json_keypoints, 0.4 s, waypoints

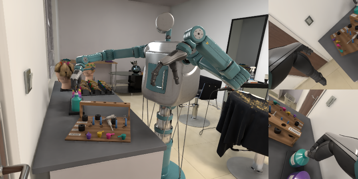R 598 -281 165, 2 2 -100, 77 64 3, 0, tips 16 37 124, 16 59 125, 7 45 63. L 438 380 339, 0 0 -100, -97 26 0, 96, tips 15 12 123, 21 -106 124, 4 -106 125. Base. Camera 976 883 476, -58 -78 -24, -81 59 6
{"right": {"points": [596.0, -283.5, 285.2, 590.1, -287.5, 165.0, 605.8, -274.5, 165.5], "thumb": [16.0, 36.6, 124.3], "index": [15.9, 59.0, 125.4], "middle": [6.9, 44.9, 62.7]}, "left": {"points": [437.9, 380.2, 458.7, 381.8, 395.2, 338.7, 493.8, 365.2, 338.6], "thumb": [15.2, 12.0, 123.1], "index": [21.2, -105.6, 124.2], "middle": [4.1, -106.2, 125.3]}, "base": [0.0, 0.0, 0.000]}

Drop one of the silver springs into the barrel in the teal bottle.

{"right": {"points": [591.0, -283.3, 284.8, 588.8, -286.4, 164.5, 604.1, -273.7, 165.5], "thumb": [17.8, 46.8, 121.2], "index": [17.7, 49.2, 122.1], "middle": [6.9, 45.0, 62.8]}, "left": {"points": [438.2, 380.5, 458.7, 382.1, 395.6, 338.7, 494.2, 365.6, 338.6]}}
